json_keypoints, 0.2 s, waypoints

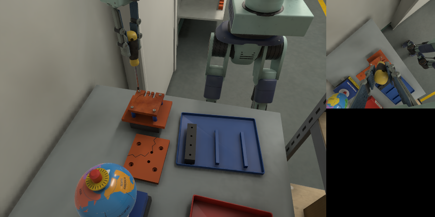R 404 -414 269, 1 -1 -100, -89 46 -1, 32. Base. Camera 902 -241 589, -65 -12 -75, -14 99 -3
{"arm": {"points": [403.2, -412.5, 388.9, 427.0, -425.7, 269.2, 381.3, -401.8, 268.6]}, "base": [0.0, 0.0, 0.000]}

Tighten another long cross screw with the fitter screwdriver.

{"arm": {"points": [406.3, -412.5, 388.9, 427.9, -414.1, 268.9, 384.9, -413.6, 268.9]}, "base": [-0.4, -0.1, 0.000]}
